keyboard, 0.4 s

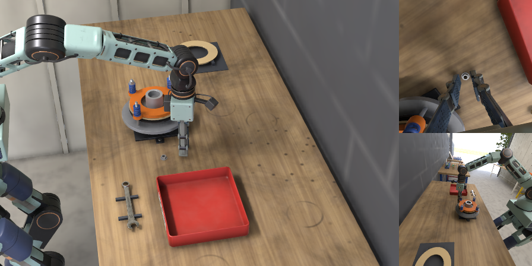R -53 1203 1431, -1 100 0, -6 0 -100, 25. Base. Camera 1231, 0 63 78, 100 1 0

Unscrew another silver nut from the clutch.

> d1 r86 s1
